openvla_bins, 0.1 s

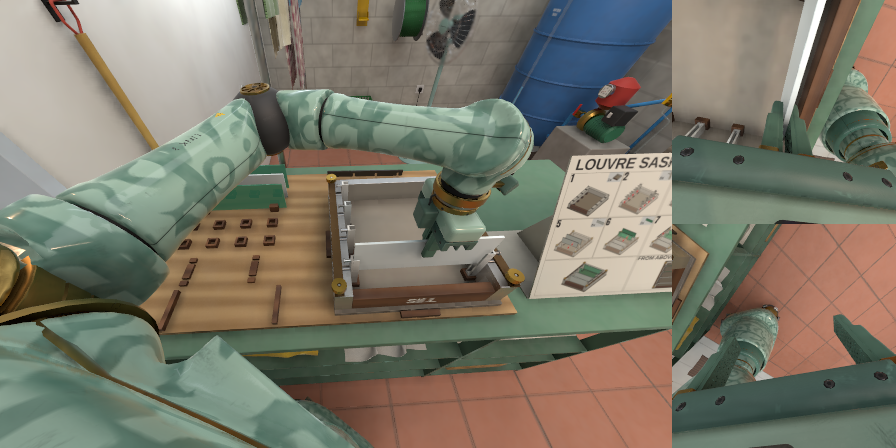R 455 145 119, 0 67 75, 85 39 -35, 110. L 168 45 413, -1 65 76, 6 76 -65, 5. Base. Head 32 49. Camera 1243, 0 -66 -75

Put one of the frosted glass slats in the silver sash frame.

128 128 128 128 128 128 255 128 133 133 128 128 128 0 128 128 128 128 128
